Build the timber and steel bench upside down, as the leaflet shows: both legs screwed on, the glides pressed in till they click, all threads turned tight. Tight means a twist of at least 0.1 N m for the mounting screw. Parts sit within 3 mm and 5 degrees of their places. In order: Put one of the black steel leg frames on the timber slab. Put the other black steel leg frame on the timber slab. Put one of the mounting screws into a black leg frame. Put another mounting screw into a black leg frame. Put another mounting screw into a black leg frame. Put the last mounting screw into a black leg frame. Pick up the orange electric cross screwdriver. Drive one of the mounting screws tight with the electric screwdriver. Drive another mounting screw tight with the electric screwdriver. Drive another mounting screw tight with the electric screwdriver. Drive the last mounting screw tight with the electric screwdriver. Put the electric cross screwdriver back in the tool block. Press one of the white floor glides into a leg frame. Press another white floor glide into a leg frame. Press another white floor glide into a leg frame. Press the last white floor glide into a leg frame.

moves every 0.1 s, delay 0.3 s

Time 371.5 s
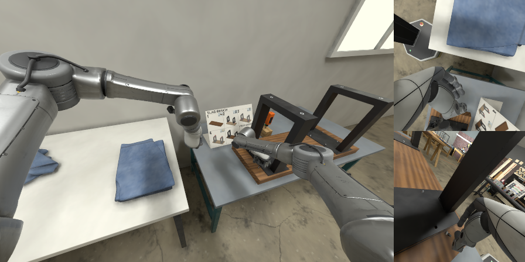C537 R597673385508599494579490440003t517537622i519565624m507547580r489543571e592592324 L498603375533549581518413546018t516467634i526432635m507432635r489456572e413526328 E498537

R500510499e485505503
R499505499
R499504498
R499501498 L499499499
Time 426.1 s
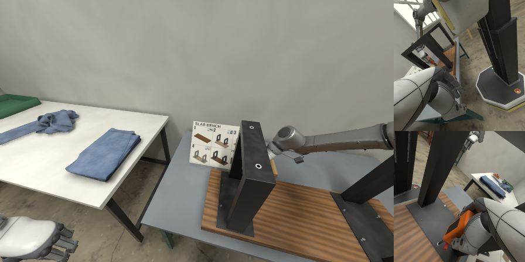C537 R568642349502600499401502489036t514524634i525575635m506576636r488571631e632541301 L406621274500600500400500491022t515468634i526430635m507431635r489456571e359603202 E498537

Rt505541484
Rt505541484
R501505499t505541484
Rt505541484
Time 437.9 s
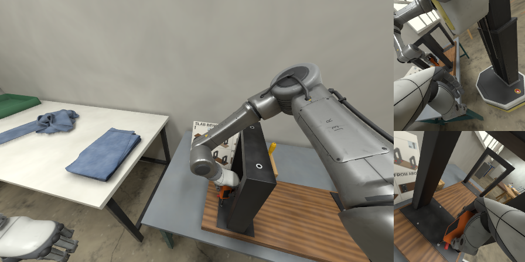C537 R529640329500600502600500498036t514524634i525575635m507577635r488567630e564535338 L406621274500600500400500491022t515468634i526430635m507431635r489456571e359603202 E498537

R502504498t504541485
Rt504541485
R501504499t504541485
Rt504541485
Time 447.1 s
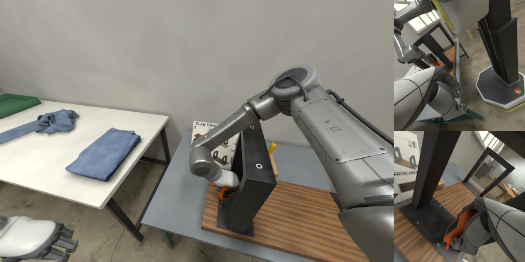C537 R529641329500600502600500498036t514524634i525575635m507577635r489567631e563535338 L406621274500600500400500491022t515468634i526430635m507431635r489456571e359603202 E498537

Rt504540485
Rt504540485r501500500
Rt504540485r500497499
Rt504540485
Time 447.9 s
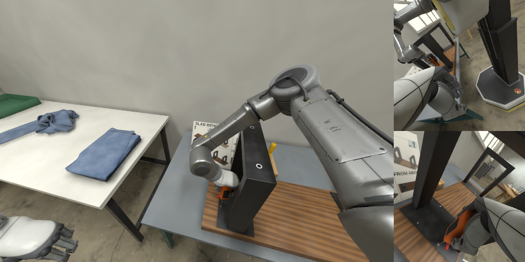C537 R529641329500600502600500498036t514524634i525575635m507577635r488566630e563535338 L406621274500600500400500491022t515468634i526430635m507431635r489456571e359603202 E498537

Rt504540485
Rt504540485r500499500
Rt504540485r501498499
Rt504540485
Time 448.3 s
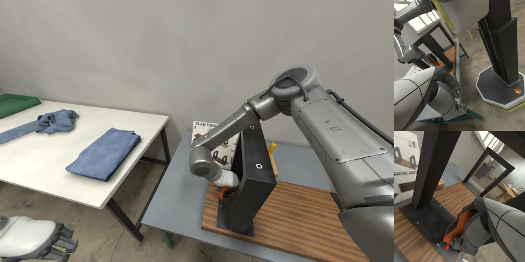C537 R529641329500600502600500498036t514524634i525575635m507577635r488567630e563535338 L406621274500600500400500491022t515468634i526430635m507431635r489456571e359603202 E498537

Rt504540485r500499500
Rt504540485r500498500
Rt504540485
Rt504540485r501500500
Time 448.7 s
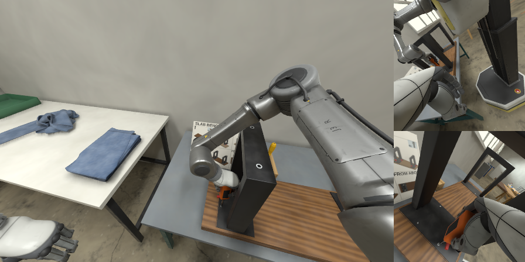C537 R529641329500600502600500498036t514524634i525575635m507577635r488567630e563535338 L406621274500600500400500491022t515468634i526430635m507431635r489456571e359603202 E498537

Rt504540485r500502500
Rt504540485r500501500
Rt503540485r500499500
Rt503540485r500497499
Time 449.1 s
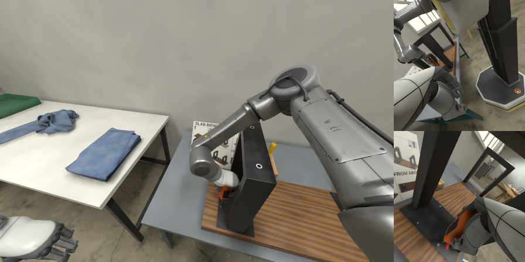C537 R529641329500600502600500498036t514524634i525575635m507577635r488567630e563535338 L406621274500600500400500491022t515468634i526430635m507431635r489456571e359603202 E498537

Rt503540485
Rt503540485r501500500
Rt503540485r501500500
Rt503540485
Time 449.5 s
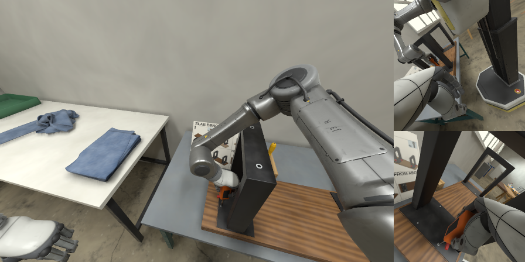C537 R529641329500600502600500498036t514524634i525575635m507577635r488566630e563535338 L406621274500600500400500491022t515468634i526430635m507431635r489456571e359603202 E498537

Rt503540485r500499500
Rt503540485
Rt503540485
Rt503540485
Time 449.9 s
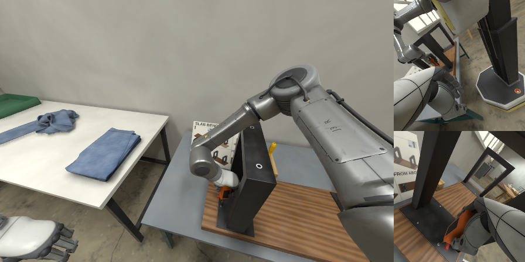C537 R529641329500600502600500498036t514524634i525575635m507577635r488567630e563535338 L406621274500600500400500491022t515468634i526430635m507431635r489456571e359603202 E498537

Rt503540485r500501500
Rt503540485
Rt503540485r500499500
Rt503540485r500498499
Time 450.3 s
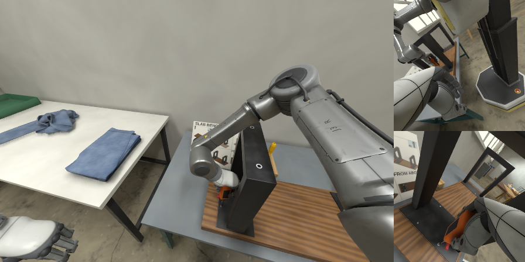C537 R529641329500600502600500498036t514524634i525575635m507577635r488567630e563535338 L406621274500600500400500491022t515468634i526430635m507431635r489456571e359603202 E498537

Rt503540485
Rt503540485r501500500
Rt503540485r501499500
Rt503540485
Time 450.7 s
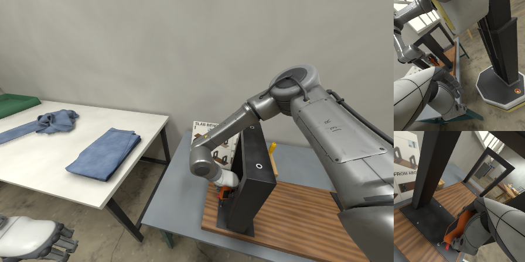C537 R529641329500600502600500498036t514524634i525575635m507577635r488566630e563535338 L406621274500600500400500491022t515468634i526430635m507431635r489456571e359603202 E498537

Rt503540485
Rt503540485r500499500
Rt503540485
Rt503540485
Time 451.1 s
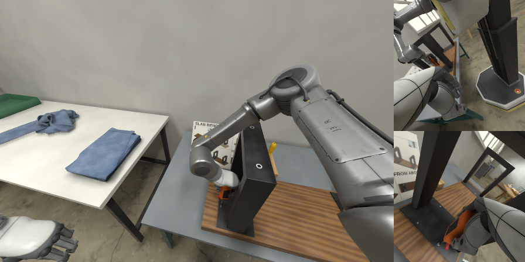C537 R529641329500600502600500498036t514524634i525575635m507577635r488566630e563535338 L406621274500600500400500491022t515468634i526430635m507431635r489456571e359603202 E498537

Rt503540485r500501500
Rt503540485
Rt503540485
Rt503540485r500498499
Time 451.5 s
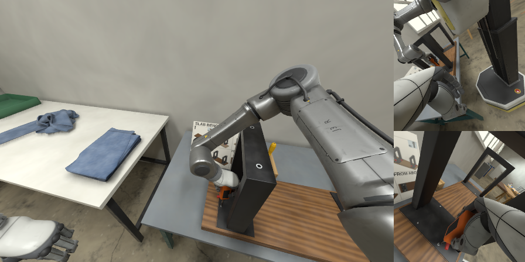C537 R529641329500600502600500498036t514524634i525575635m507577635r488567630e563535338 L406621274500600500400500491022t515468634i526430635m507431635r489456571e359603202 E498537

Rt503540485
Rt503540485r500497499
Rt503540485
Rt503540485r501498500
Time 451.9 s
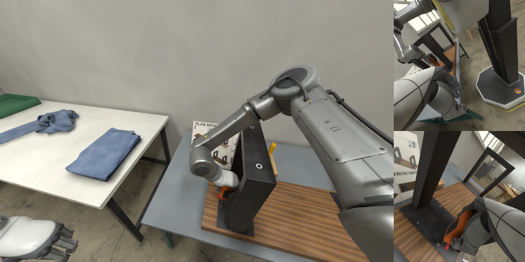C537 R529641329500600502600500498036t514524634i525575635m507577635r488566630e563535338 L406621274500600500400500491022t515468634i526430635m507431635r489456571e359603202 E498537

Rt503540485r501499500
Rt503540485r501500500
Rt503540485r500501500
Rt503540485
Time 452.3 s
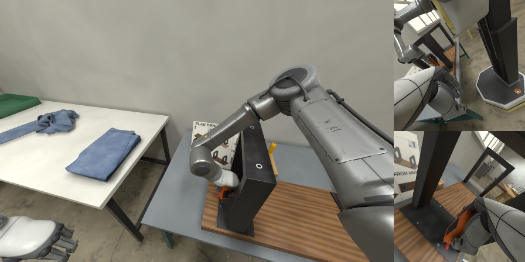C537 R529641329500600502600500498036t514524634i525575635m507577635r488566630e563535338 L406621274500600500400500491022t515468634i526430635m507431635r489456571e359603202 E498537

Rt503540485r500499500
Rt503540485r500498500
Rt503540485
Rt503540485r500501500
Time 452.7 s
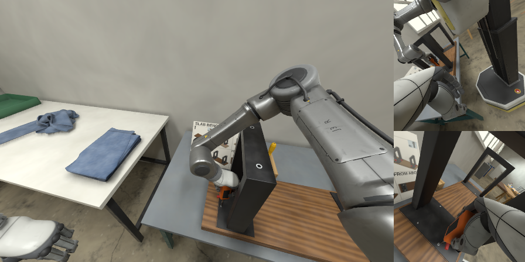C537 R529641329500600502600500498036t514524634i525575635m507577635r488567630e563535338 L406621274500600500400500491022t515468634i526430635m507431635r489456571e359603202 E498537

Rt503540485r500503501
Rt503540485r500502500
Rt503540485r501499500
Rt503540485
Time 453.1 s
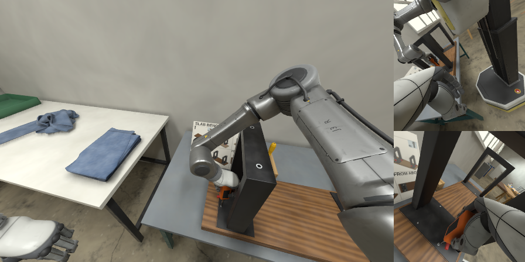C537 R529641329500600502600500498036t514524634i525575635m507577635r488567630e563535338 L406621274500600500400500491022t515468634i526430635m507431635r489456571e359603202 E498537

Rt503540485r500498500
Rt503540485r500501500
Rt503540485
Rt503540485
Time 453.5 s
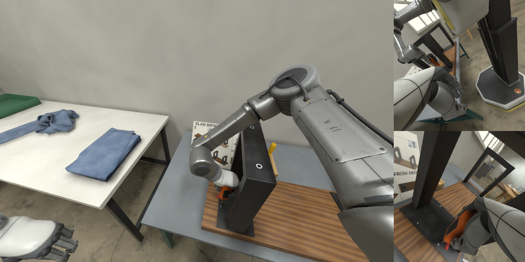C537 R529641329500600502600500498036t514524634i525575635m507577635r488566631e563535338 L406621274500600500400500491022t515468634i526430635m507431635r489456571e359603202 E498537

Rt503540485r500498500
Rt503540485
Rt503540485r500499500
Rt503540485r500503501
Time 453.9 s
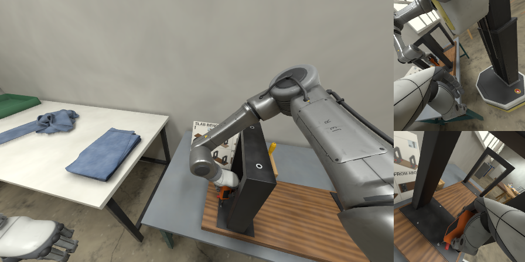C537 R529641329500600502600500498036t514524634i525575635m507577635r488567630e563535338 L406621274500600500400500491022t515468634i526430635m507431635r489456571e359603202 E498537

Rt503540485
Rt503540485r501501500
Rt503540485
Rt503540485r500499500
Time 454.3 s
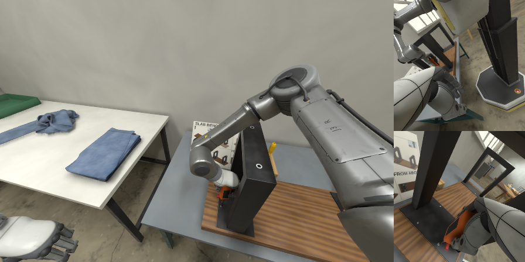C537 R529641329500600502600500498036t514524634i525575635m507577635r488567631e563535338 L406621274500600500400500491022t515468634i526430635m507431635r489456571e359603202 E498537

Rt503540485r500498499
Rt503540485
Rt503540485r501500500
Rt503540485r500499500
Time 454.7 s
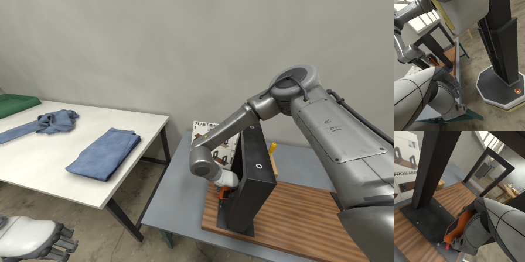C537 R529641329500600502600500498036t514524634i525575635m507577635r488567631e563535338 L406621274500600500400500491022t515468634i526430635m507431635r489456571e359603202 E498537

Rt503540485
Rt503540485r500499500
Rt503540485r501500500
Rt503540485r501501500
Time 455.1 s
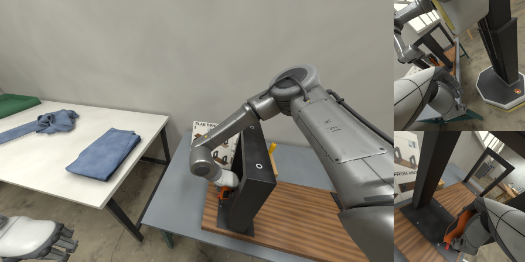C537 R529641329500600502600500498036t514524634i525575635m507577635r488566631e563535338 L406621274500600500400500491022t515468634i526430635m507431635r489456571e359603202 E498537

Rt503540485
Rt503540485r500499500
Rt503540485r500498499
Rt503540485
